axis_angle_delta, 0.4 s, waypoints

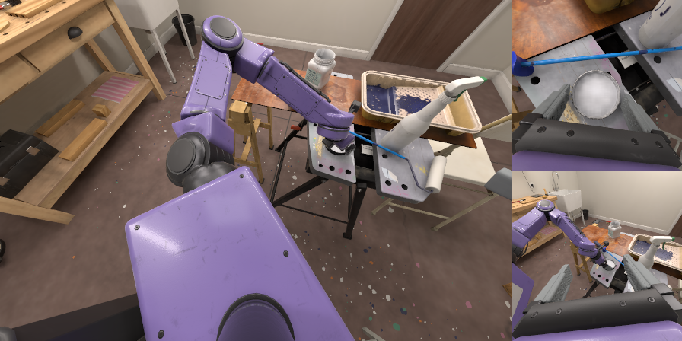R 418 -23 1126, 17 90 -39, 98 -13 13, 94. L 534 245 789, 58 7 -81, 11 -99 0, 94. Camera 81 56 1297, 22 40 -89, 87 -49 0

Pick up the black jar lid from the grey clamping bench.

right position: 0.0 0.0 0.0
left position: 1.0 0.2 -1.3; rotation: -0.10 -0.87 -0.47 0.1
